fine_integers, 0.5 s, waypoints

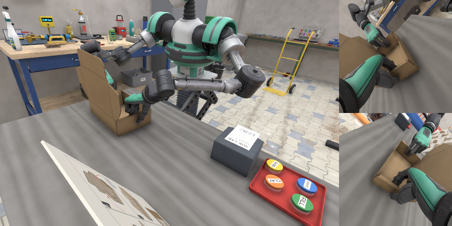R 529 -32 48, 5 -6 -100, 1 100 -6, 23, tips 15 28 124, 24 67 125, 6 66 125, -10 41 65, -21 39 59. L 529 191 43, 13 -13 -98, 1 99 -13, 4, tips 14 -38 124, 23 -56 125, 5 -57 125, -10 -43 56, -22 -42 51. Base. Camera 871 670 409, -64 -59 -49, -70 71 7
52866,-3202,4783,204,30938,-951,2304,1471,2820,12434,2357,6672,12542,632,6577,12543,-961,4065,6524,-2126,3898,5910,52865,19105,4338,45,30009,-1896,400,1417,-3771,12391,2297,-5637,12494,522,-5704,12477,-992,-4287,5552,-2196,-4210,5075,0,0,0

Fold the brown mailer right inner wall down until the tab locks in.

52840,-3328,4173,269,30350,934,514,1576,4237,12170,2328,5872,12411,615,5925,12352,-963,4069,6559,-2105,3905,5947,52877,19116,3641,56,30072,-1859,0,1691,-5753,11563,2138,-4675,12134,539,-4779,12043,-1008,-4269,5566,-2128,-4123,5148,-3,2,-3
